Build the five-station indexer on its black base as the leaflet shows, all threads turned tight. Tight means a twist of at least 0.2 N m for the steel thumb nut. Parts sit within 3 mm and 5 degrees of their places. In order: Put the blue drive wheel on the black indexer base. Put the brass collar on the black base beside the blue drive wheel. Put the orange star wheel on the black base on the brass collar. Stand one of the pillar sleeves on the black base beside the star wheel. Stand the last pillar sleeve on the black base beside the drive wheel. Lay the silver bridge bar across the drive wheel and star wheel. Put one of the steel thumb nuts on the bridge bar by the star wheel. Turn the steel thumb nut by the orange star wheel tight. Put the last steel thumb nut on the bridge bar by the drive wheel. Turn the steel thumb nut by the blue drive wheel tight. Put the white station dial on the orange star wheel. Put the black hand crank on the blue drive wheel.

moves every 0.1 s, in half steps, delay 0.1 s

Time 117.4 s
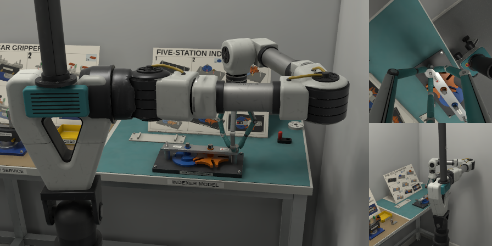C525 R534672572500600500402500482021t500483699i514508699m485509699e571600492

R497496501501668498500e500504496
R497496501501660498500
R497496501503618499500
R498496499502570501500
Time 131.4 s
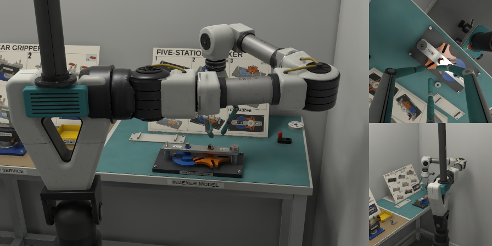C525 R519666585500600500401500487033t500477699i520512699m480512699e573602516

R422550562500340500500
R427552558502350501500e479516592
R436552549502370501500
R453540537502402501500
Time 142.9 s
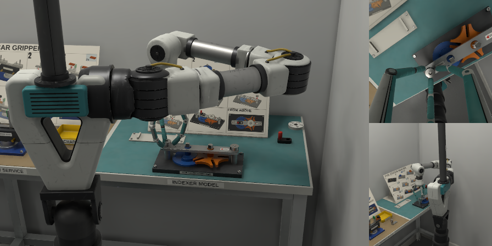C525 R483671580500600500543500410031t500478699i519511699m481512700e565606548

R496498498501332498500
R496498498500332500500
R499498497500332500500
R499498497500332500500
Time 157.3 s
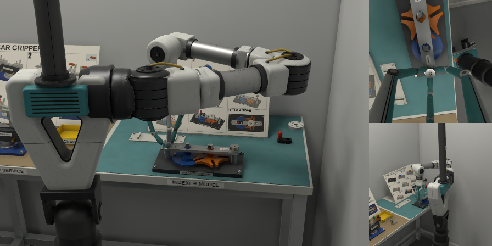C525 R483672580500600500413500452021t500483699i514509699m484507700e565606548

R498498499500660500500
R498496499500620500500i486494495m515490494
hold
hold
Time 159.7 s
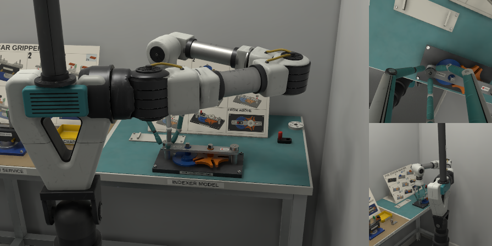C525 R483672580500600500599500488033t500477700i520511699m480511699e565606548

R497498496500332500500
R499498497500334500500e504498487
R499498497500334500500
R498496499500332500500
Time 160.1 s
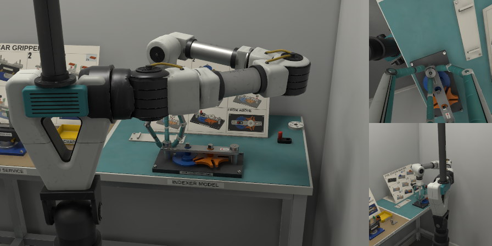C525 R483672580500600500579500561033t500477700i520511699m480511699e565606548

R496498498500332500500t500503500i498499500m502499500
R496498498500332500500t500505500i496497500m504498500e504498491
R496498498500348500500t500505500m504498500
R496498498500430500500t500505500i496497500m504498500
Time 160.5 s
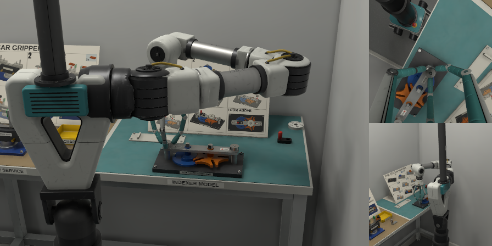C525 R483672580500600500503500600026t500481700i517510699m482510699e565606548

R498498499500526500500t500501500i495498500m504498500
R498498499500606500500t500503499i497498499m503499499
R498498499500646500500t500507497i492495497m508496497e502498492
R497498496500660500500t500512496i487493495m512492495
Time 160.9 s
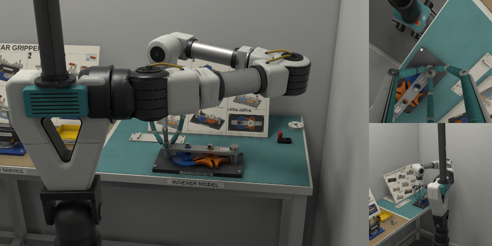C525 R483672580500600500511500599023t500482700i516508700m485510700e565606548

R497498496500664500500t500512496i485493494m512491495
R496498498500666500500
R498496499500668500500i485494495m511490496e505496489
R499496497500668500500
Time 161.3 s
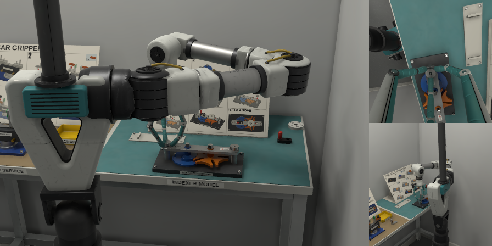C525 R483672580500600500583500556021t500483699i515508699m485509699e565606548

R499496497500668500500
R497498496500668500500
R497498496500668500500
R497498496500668500500e502496492
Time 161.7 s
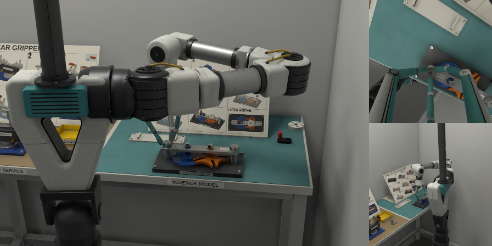C525 R483672580500600500592500460021t500483699i515508699m485509699e565606548

R497496496500668500500
R497496496500668500500
R497496496500668500500
R497498496500668500500
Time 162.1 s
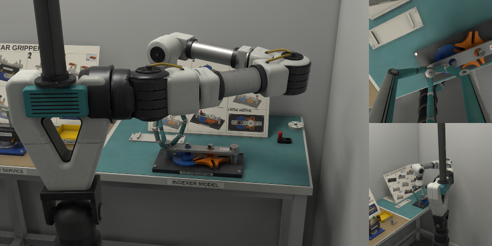C525 R483672580500600500527500404021t500483699i515508699m485508699e565606548

R497498496500668500500e503496490
R496498498500668500500
R496496498500668500500
R496498498500668500500
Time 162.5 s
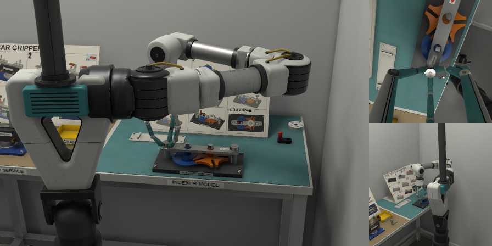C525 R483672580500600500442500419021t500483699i515508699m485508699e565606548

R496496498500668500500
R496496498500668500500e504496491
R496496498500660500500
R496496498500620500500t500510497m512490495
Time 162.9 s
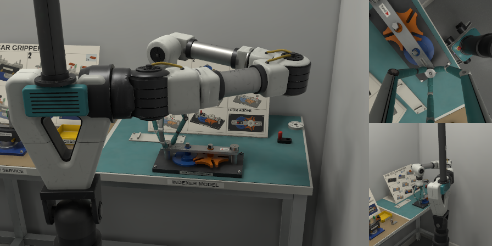C525 R483672580500600500400500493021t500483699i515508699m485508699e565606548

hold
hold
hold
hold
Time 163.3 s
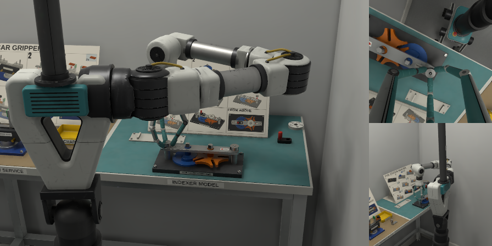C525 R483672580500600500403500523021t500483699i514508699m484508699e565606548

Rt500507498i491496496m508493496
R498498499500492500500t500505499i493497498m506495498
R498498499500452500500t500502499i498499499m502498499
R498500499500406500500t500500499i501500500m500501500
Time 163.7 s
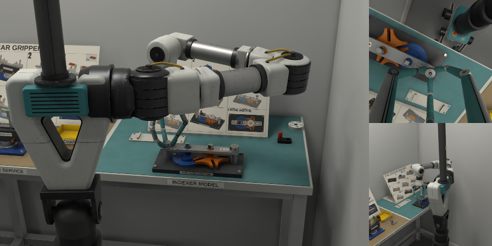C525 R483672580500600500402500522022t500483699i515509699m484508699e565606548

R498500499500368500500t500499500i501500500m499501500
R498500499501350498500t500498500i502500500m499502500e504498491
R496498498501342498500t500498500i502500500m498502500
R497498496501340498500t500496500i504502500m497502500
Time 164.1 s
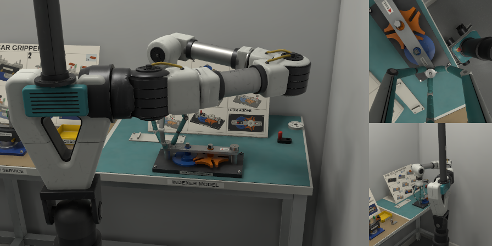C525 R483673580500600500415500448027t500480699i517510700m482510699e565606548

R497498496500338500500m497502500
R499498497500338500500
R499498497500338500500t500499500e504496487
R496498498500338500500
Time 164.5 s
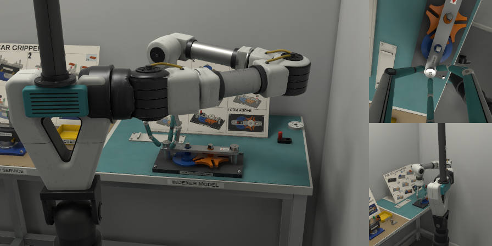C525 R483673580500600500483500401034t500477699i520512700m479511699e565606548

R496498498500336500500
R496498498500336500500
R498498499500336500500
R498498499500346500500e505498489
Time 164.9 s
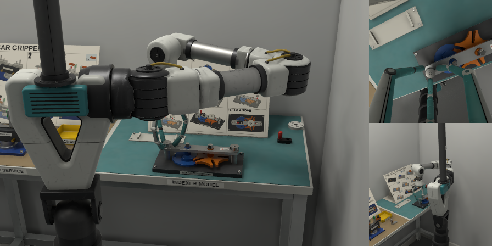C525 R483673580500600500564500424034t500476699i520512700m479511699e565606548

R498498499501386498500
R496498498501432498500t500502500i498498500m502499500
R497498496t500504500i496497500m504498500
Rt500504500m504498500
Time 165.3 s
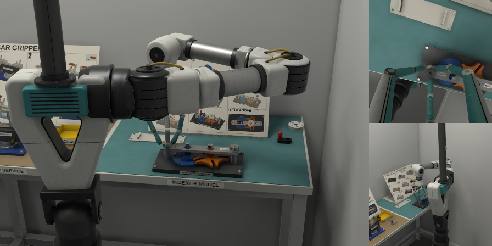C525 R483673580501600500593499463030t500478699i518510699m481511699e564606549

Rt500504500i496498500m504498500
Rt500504500i496498500m504498500
Rt500501500i499500500m501500500
Rt500506498i490495497m509495497
Rt500513495i482490493m517490493
R498498499500506500500t500517494i477487490m522487491
R496498498500542500500
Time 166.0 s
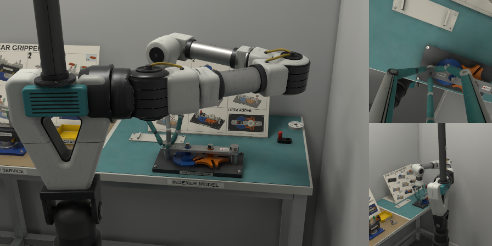C525 R483673580501600500593499464022t500482699i515508699m485508699e565606548

R498496499502582501500t500510497i485491494m514492495
R496496498502614501500t500510497
R499496497502630501500
R497496496500638500500i484492494m514491494e504496491
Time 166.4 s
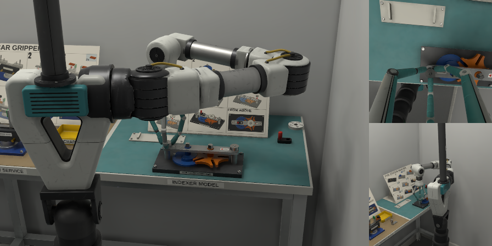C525 R483673580500600500572500430022t500483699i515508699m485509699e565606548

R498496499500640500500
R496496498500640500500
R498496499500636500500t500511496i483494494m513489494
R498496499500612500500
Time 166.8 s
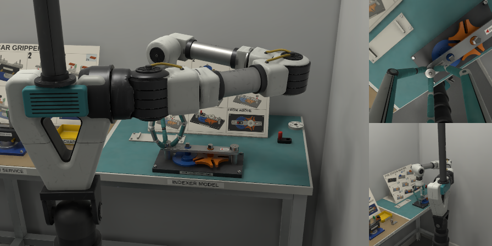C525 R483673580500600500515500401022t500483699i516507699m486509699e565606548

R498496499500582500500
R497496496500558500500
R497496496500546500500
R497496496500542500500t500512497i481493493m515487494
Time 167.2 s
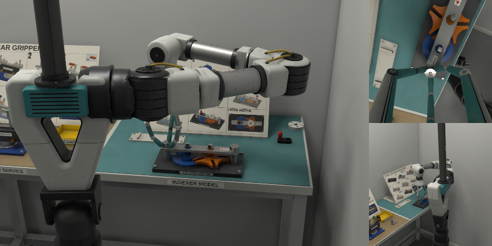C525 R483673580500600500462500408021t500483698i515507699m486509699e565607548

R498496499500540500500t500514496i478492492m517485492
R498496499500540500500t500515495i476491491m519484491e506492487
R498496499501540498500i476492491
R496496498501540498500t500515495
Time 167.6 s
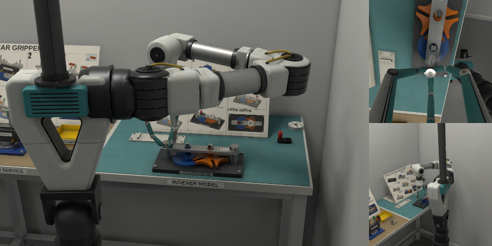C525 R483673580500600500445500416021t500483698i515507699m486509699e565607548

R496496498500540500500m518483491
R496496498500540500500
R499496497500540500500
R497496496500538500500i475494491m517481491
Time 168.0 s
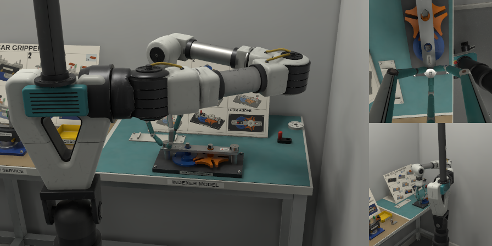C525 R483673580500600500427500432021t500483698i515506699m486510699e565606548

R497496496500538500500
R496496498500540500500
R496496498500538500500t500511497i482495494m514486494
R496496498500528500500t500504499i494499498m504495498
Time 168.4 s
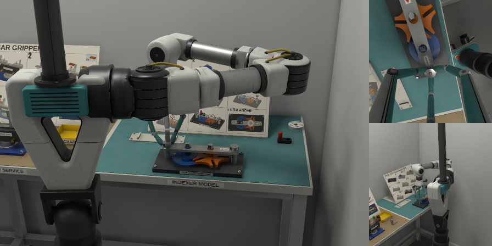C525 R483673580500600500416500446021t500483698i515506699m486510699e565606548

Rt500499500i500501500m499500500
R499498497t500499500i500502500m498500500
R499498497501504498500t500499500i501502500m498500500
Rt500498500i501502500m498500500
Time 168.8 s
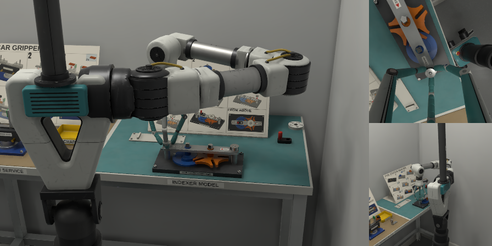C525 R483673580500600500410500456025t500481699i517506699m485511699e565606548

Rt500497500i502502500m497501500
Rt500498500
Ri503502500m497501500
Rt500499500i502502500
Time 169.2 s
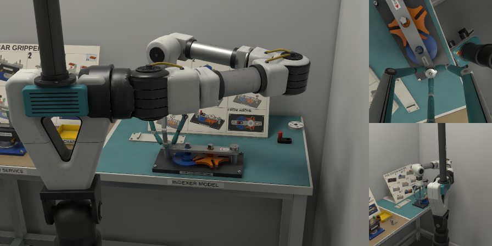C525 R483673580501600500410501457030t500478699i519509699m482512699e565606548

Ri501502500m498500500
Rt500498501i500502500
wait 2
Rt500505500i496498500m503497500
hold
Rt500505500i496498500m504498500
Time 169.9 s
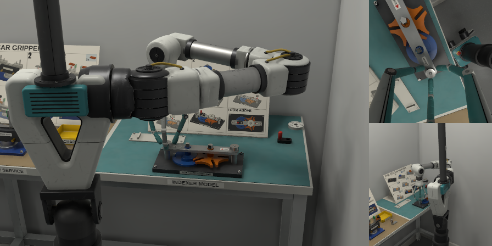C525 R483673580501600500410501457033t500477700i520511699m480512699e565606548

Rt500505500i496498500m504498500
Ri496498500m504498500
Rt500503499i497498499m503498499
Rt500509496i488493495m512493495
Rt500516494i480489492m520489492
R496498498500504500500t500518494i478488491m522487491
R496496498500510500500t500517494
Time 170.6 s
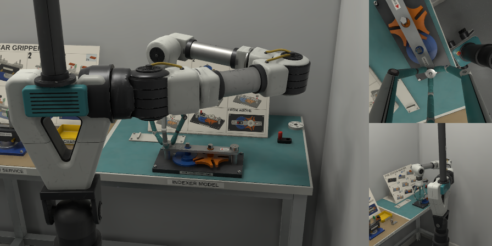C525 R483673580501600500410501457022t500484699i515508699m485510699e565606548

R496496498500516500500
R496496498500520500500i478489491m520486491
R496496498500518500500
hold
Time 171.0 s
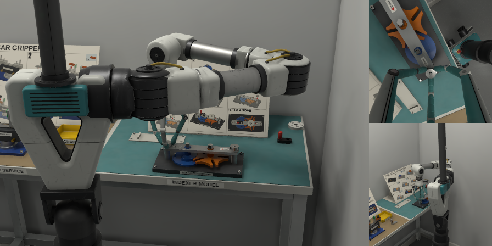C525 R483673580500600500406500465021t500484699i515507699m485510699e565606548

Rt500511497i484495495m513489495
R496496498502504501500t500512496i482495494m515489494
Rt500514496i479494493m517488493
Rt500515495i478493492m518487492
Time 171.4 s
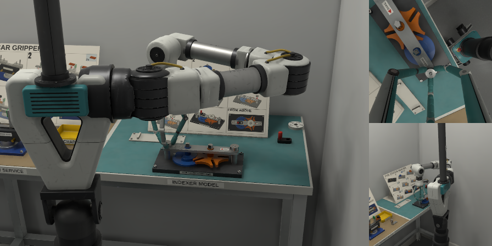C525 R483673580500600500405500468021t500484699i516507699m485509699e565606548

R496498498500500500500t500517494i476492491m520486491
R496498498500504500500t500524490i466487485m530480485
R496496498500510500500t500527489i463485482m533478483
R496496498500518500500t500527489i462485482m534478482
R495496497500522500500i461485481m535477481
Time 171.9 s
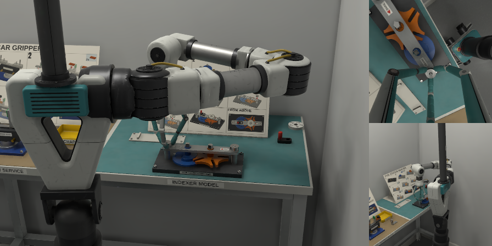C525 R483673580500600500405500470020t500485698i515507699m485509699e565606548

R495496497500524500500
R495496497500524500500i460487481
R495496497500524500500
R495496497500524500500i459489481m533475481
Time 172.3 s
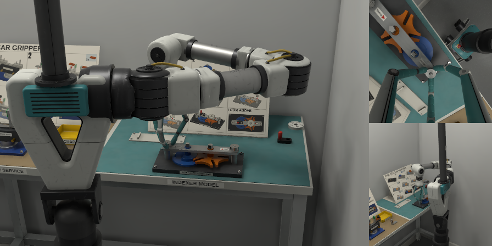C525 R483673580500600500402500481020t500485698i516505699m486510699e565606548

R495496497500524500500
R495496497500526500500i458491481m532473481
R495496497500526500500
R495496497500526500500i457493482m531471482
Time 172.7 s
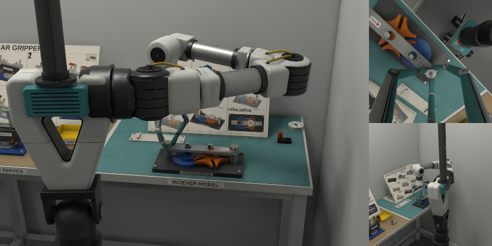C525 R483673580500600500400500495020t500485698i516504698m487511698e565607548

R495496497500524500500
R495496497500524500500i457495481m531470481
R494496499500526500500e504492491
R496496500500526500500
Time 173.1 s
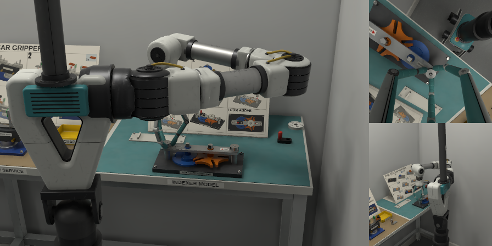C525 R483673580500600500400500506020t500485698i516504698m486511698e565607548

R496496498500526500500i461488481m530470481
R496496498500526500500
R496496498501522498500t500514496i480493493m516485493
Rt500499500i499500500m501500500
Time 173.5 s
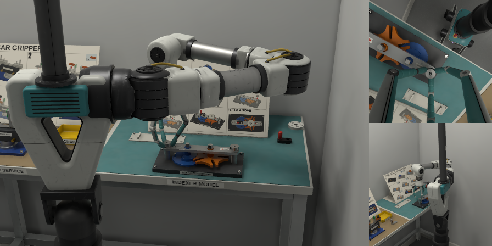C525 R483673580500600500402500518020t500484698i512511698m486510698e565606548

Ri500501500m499500500
Rt500499500i500502500m498500500
Rt500499500i500502500m498500500
R498498499500502500500t500498500i501502500m498501500
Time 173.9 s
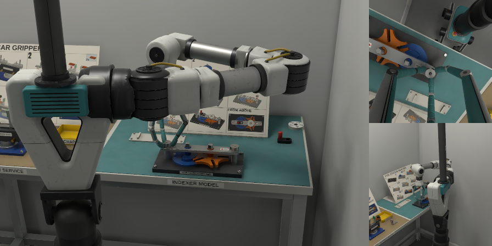C525 R483673580501600500403501524025t500482699i515511699m484511699e564606549

Rt500495500i506502500m496502500
Rt500495500i506501500m496501500
Ri505500500
Rm498500500
